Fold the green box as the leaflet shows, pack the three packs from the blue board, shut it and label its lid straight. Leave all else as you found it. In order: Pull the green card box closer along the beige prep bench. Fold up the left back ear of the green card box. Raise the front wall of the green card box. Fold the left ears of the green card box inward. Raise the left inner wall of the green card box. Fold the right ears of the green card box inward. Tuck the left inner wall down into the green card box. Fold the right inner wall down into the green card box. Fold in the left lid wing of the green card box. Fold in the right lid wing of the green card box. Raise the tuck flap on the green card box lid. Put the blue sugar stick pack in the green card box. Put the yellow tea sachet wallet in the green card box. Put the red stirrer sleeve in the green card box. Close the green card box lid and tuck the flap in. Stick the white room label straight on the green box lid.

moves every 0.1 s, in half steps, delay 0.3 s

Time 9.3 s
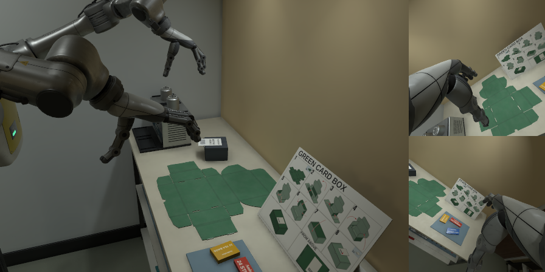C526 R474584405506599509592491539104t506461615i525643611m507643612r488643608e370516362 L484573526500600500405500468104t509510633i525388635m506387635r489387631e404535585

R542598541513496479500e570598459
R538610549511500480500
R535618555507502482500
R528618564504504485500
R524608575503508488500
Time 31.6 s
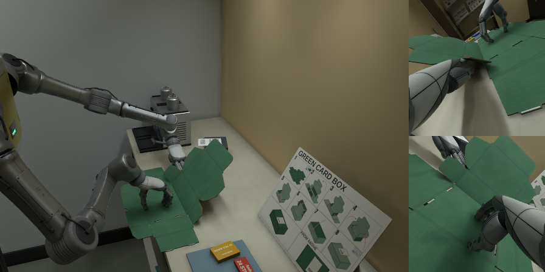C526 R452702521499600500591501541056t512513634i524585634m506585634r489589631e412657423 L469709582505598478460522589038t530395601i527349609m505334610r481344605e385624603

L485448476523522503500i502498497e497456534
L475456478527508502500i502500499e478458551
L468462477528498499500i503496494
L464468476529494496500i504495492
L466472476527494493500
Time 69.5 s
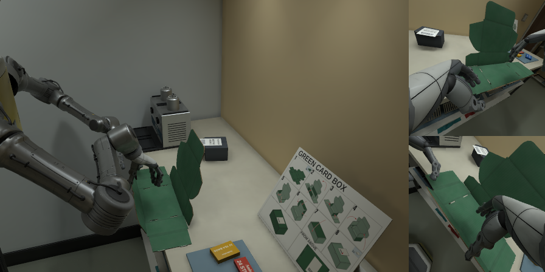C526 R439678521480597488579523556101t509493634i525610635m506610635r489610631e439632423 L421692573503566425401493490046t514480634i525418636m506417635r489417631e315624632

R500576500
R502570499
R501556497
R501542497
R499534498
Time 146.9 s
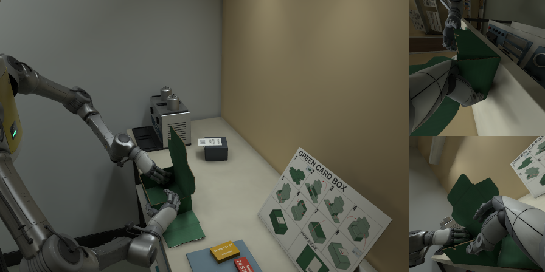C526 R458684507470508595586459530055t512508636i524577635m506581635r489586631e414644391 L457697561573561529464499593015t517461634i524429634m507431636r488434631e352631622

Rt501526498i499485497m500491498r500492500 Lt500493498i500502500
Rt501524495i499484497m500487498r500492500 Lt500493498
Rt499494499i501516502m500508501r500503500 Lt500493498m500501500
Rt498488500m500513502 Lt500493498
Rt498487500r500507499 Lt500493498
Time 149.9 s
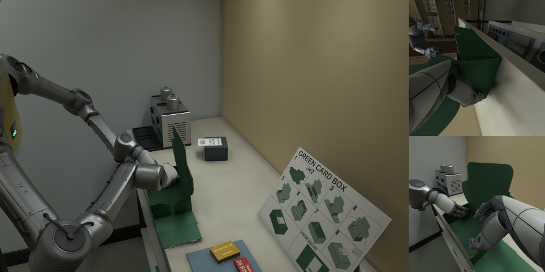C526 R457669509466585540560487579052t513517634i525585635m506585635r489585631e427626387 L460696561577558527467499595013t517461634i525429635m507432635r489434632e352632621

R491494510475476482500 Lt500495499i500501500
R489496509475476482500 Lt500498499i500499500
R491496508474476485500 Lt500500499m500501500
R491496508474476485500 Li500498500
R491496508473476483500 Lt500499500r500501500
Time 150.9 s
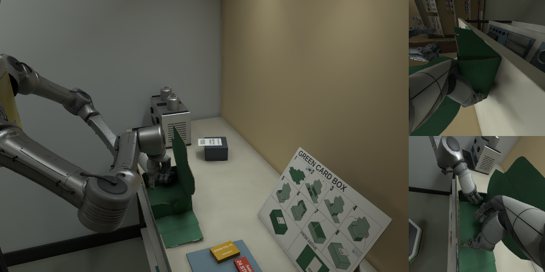C526 R455669511490598485520517597052t513517634i525585635m506585635r489585631e446611408 L460696561577558527467499595013t517460634i525430635m507432636r489434632e352632621

R508588525499498498500 Lt500499500m500501500
R505588507 Li500498500r500501500
R503580501 Lt500499500
R502566499 Lt500499500i500499500
R499548498 Lt500499500
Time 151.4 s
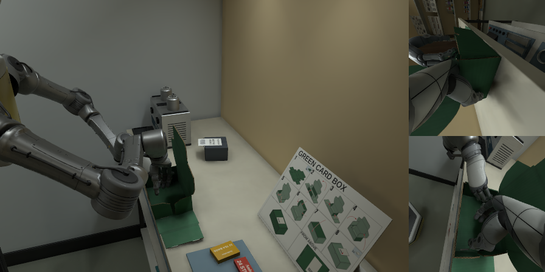C526 R457686519496597475513525596052t513517634i525585635m506585635r489585631e445620421 L460696561576559527467499595012t517460634i525430635m506432635r489435631e352632621

R499534498
R498528496 Lt500499499i500499500
R498524494 Lm500501500
Ri500504501
R498522490i501506501m501504501 Lt501496499i500502500
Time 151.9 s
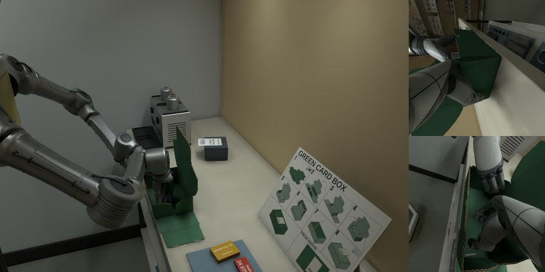C526 R457700520497597477513524596050t513517634i525582635m506583635r489585631e442626423 L460696561577558527467499595015t516462635i525428635m506432636r489435632e352632621

Ri501507502m501505501 Lt501494499i500503500m500503499
Ri501508503m501506502
Ri501509503m500507502
Ri501511502m500507502 L501500497t500496499i500501500
Ri501512502 L503500497
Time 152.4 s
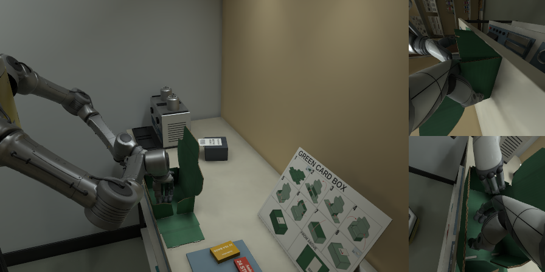C526 R457700521497598479513521597048t513517634i525580634m507582634r489585631e442627422 L460696561577558527467499594014t517461634i525429635m506432636r489435632e352632621

Ri501513501 Lt500497499
Ri501514501m500507501 Lt500497499i500499500m500501499
Ri501515501m500507502 Lt500498499
Ri501515501
Ri501516501m500507502
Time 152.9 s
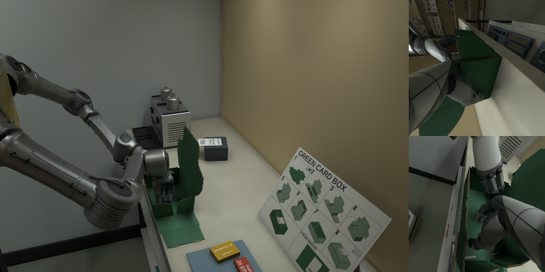C526 R457700521497598479513521597049t513517634i525580635m507584635r489585631e442627422 L460696561577558527467499594014t517462634i525429635m506433636r489435631e352632621

Ri501517501 Lt501496499i500501500
Rm500507502 L503500501t501491498i499503499
Ri501518501 L507498501t501488497i499505499m500503499r500501499
Ri501519500m500507502 L509498501t501489497
L511500500t501490497
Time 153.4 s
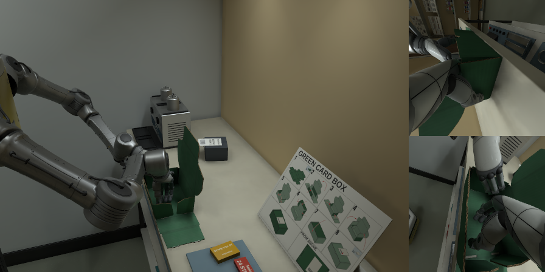C526 R457700520497598479513521597050t513517634i525581635m507585635r489585631e442627422 L460696561577558527467499594015t517462634i525428635m506432635r489435631e352632621

Ri502520500m500507502 L511504500t501491497i500502499
L509508501t501491497
Ri502520500 L504512500t501491498
Ri502521500 L504516500500498500500t501491497i500500501
Rm501506502 L502520499t501491497
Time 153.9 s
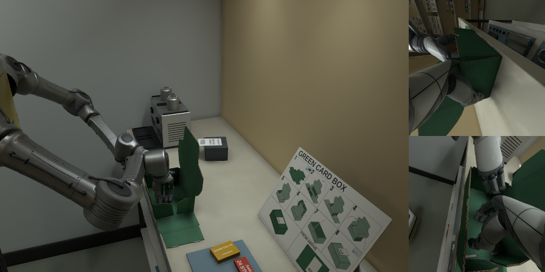C526 R458700520498598479513521597051t513517634i524583635m506586635r489585631e442627422 L461696562577558527467499595011t517460634i524432634m506434635r489436631e353633620

Ri502521500 L502520499t501491497
Ri502521500 L502522499t501491497i500502499m500502499
Ri502521500 Lt501491497
Lt501490497
Ri502522500m500504503 Lt501490497
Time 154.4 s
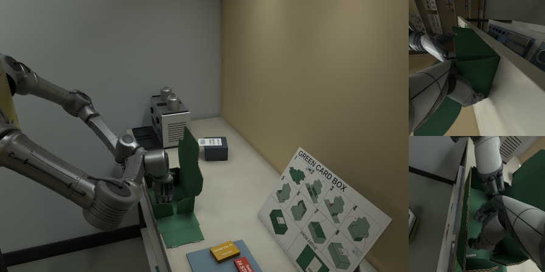C526 R458700520498598479513521597052t513517634i525584635m507587635r489585631e442627422 L462698561575560527466499594012t517461634i524432635m506434635r489436631e354633620

Lt501491497
Lt501491497
Rm500503502 Lt501491497
Lt501485495i500504499m500503499
Ri503522499 Lt503476490i499509497m500506498r500502500
Lt503473489i499510497m500507498r500502499
Rm501503501 Lt503473489r500503499
Ri503523498m500502501 Lt503474489i499509497
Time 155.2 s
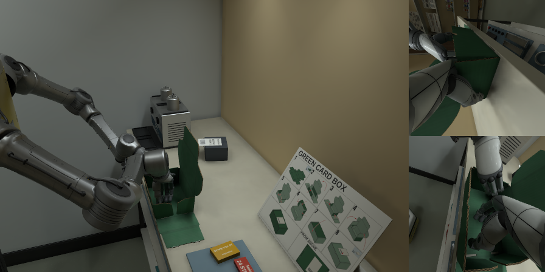C526 R458700520498598479513521597052t513517634i525584636m506586636r489585631e442627422 L461698562574562528466499594010t517460634i525433634m506434634r489436631e355631620

Lt503474489
Lt503474489
Ri502522499 Lt503474489
Rm500501501 Lt503474488
Lt503474488
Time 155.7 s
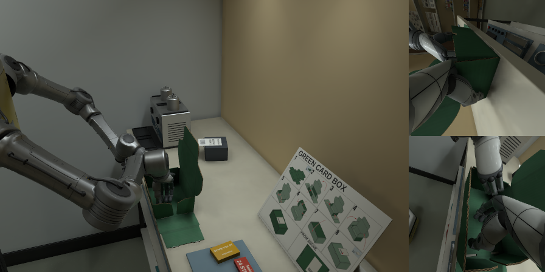C526 R458700520498598479513521597053t513517634i525586635m506586635r489585631e442627422 L461698562574562528465498594008t517459634i524434634m506435635r489436631e355631620

Lt503474489
Lt502479492i499506498m500505498r500502500
Rm500500501 Lt501483494i499504499m500504499r500501500
L504516498t501486495i500502499m500503499
L504520498t501487495i500501499m500502499
L504522500t501489496
Ri502521499m501499501 L504524500t501490497i500501500
L504526500t501490497i500500501
Ri502520500 L504530500t501491497m500501499
Rm500499501 L504530500t501491497m500501500
Lt501492498r500501500
Ri502518500 Lt501492498i500500499r500501500
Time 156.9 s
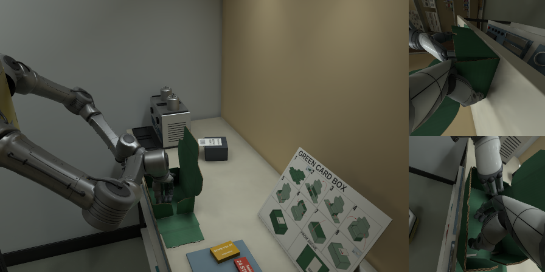C526 R457700520498598479513521597053t513517634i525586635m507586636r489585631e441627422 L461699562572563528465499594010t517460634i524433635m506435635r489436631e356630620

Rm500499500 Lt500492497
Lt500493497
Ri502517500 Lt500493498
Lt500493498
R504504505500500500500m500500499 Lt500493498
Lt500493498
Ri502511499 Lt500493498
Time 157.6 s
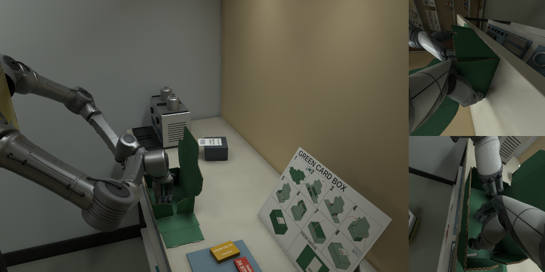C526 R457699520497598480513520597053t513517634i524587636m507585636r489585631e442627422 L461699562572563529464498593010t517459634i525432634m507434635r489435631e356630620

Ri501504499 Lt500493498
Ri500501499 Lt500493498
Ri500497499 Lt500493498
R501500502500500500500i500494500 Lt500493498
Ri500491500 Lt500493498
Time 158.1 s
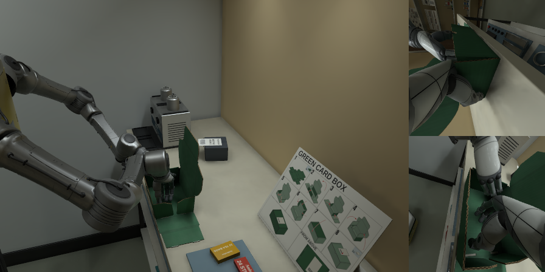C526 R458699520498598481513519597059t513517634i526599636m507585635r489585631e441627421 L462699562572563529464498593010t517459634i525432634m507434635r489435631e357630620

R501502502i499490500
Ri499491500
Ri499493500
Ri499495500
Rt499496500i499501500m500504500r500504500 L501524493
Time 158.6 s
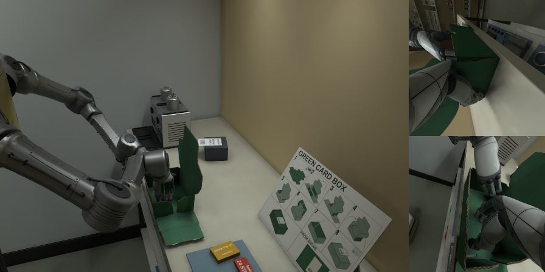C526 R458699520498598482513518597054t513517634i526588635m507585635r489585631e441627421 L462699562572563528464499593010t517459634i524432634m507434635r489435631e356630621

Rt499492500i499507500m500508500r500508500 L501518493
Rt498490500i500513500m500512500r500510500 L504514494
Rt498489500i500517500m499516500r500511500 L504514494502506484500
Rt498489500i500519499m499518499r500511500 Lt500493498
Rt498489500i500519498m499518499r500511500
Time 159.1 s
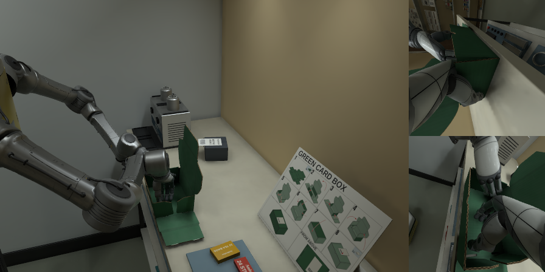C526 R458699520498598481513519597066t512510634i524591635m507592635r489593631e441627421 L462699562572564528465498594010t517459634i524432634m507434635r489435631e357629621

Rt498489500i500515498m500518499r500510500
Rt498490499m500519498r500510500
Rt499490497i500503499m500519495r500510498
Rt499489495i500504497m501518492r500511495
Rt499488493i500508494m501515489r500509494
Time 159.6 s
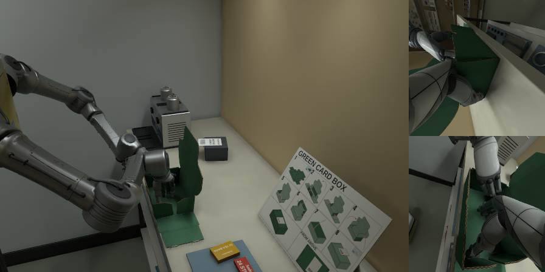C526 R458699520498598482513518597104t509492634i525617633m506616634r489611631e441627421 L462699562572564528465498593010t517460634i524432634m507434635r489435631e357630621

Rt498484492i500512493m501512489r500511493
Rt498485492i501512491m500498497r500508495 Lt500493498
Rt499487494i501507494m500492503 Lt500493498
Rt499490494i500500498m500491505 Lt500493498
Rt499494496
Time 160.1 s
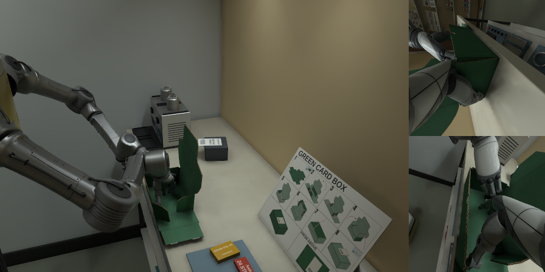C526 R458699521498598481513519597104t507476627i525628626m507637621r489627623e441627421 L462699562572564528465499594010t517459634i524432634m507434635r489435631e356630621

Rt499505503i500495503m500496501
Rt499518509i500490505m500494501
Rt499528512i499485506m500492502r500495503
Rt498524508i499488504m500493502 L504508494
Rt498519504i499489504m500493503r500495503 L506504493504506485500
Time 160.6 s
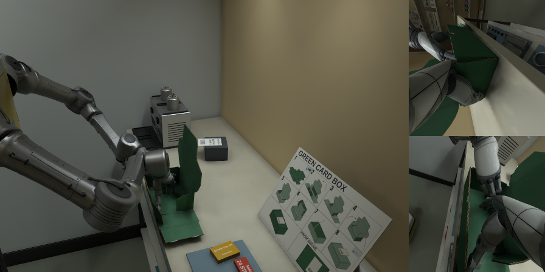C526 R458699520498598482513519597104t507474626i525624627m507628625r489629622e441627421 L462699562572563528465499594010t517460634i524432634m507434635r489436631e356630621

R500498496t499521500i500484507m500489506r500494504 L507498495
R499496494t498516499r500492505 L507498495
R498498496t498511499i500488505m500491505r500491505 L505500496501506487500t500493498
Rt497508500i500490503m500492503r500491503 Lt500493498r500502499
Rt497506501r500493502 Lt500493498
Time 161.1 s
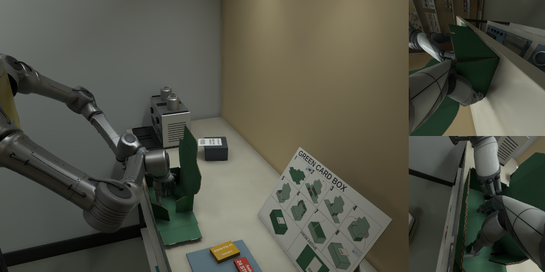C526 R458698520498598482513518597083t512510635i524605635m507614632r489619628e441627420 L462699562573562528466498594010t517459634i525432634m507434635r489435632e356630621

Rt499517499i499481499m500484501r500492501 Lt500493498
R500498500500500500500t499516498i499483498m500485501r500491500 L500498500500500500500t500493498m500503499
Rt500516495i500483496m500484499r500490500 Lt500493498
Rt501519493i500484496m500481498r500490500 Lt500493498
Rt500515494r500490500 Lt500493498r500501500
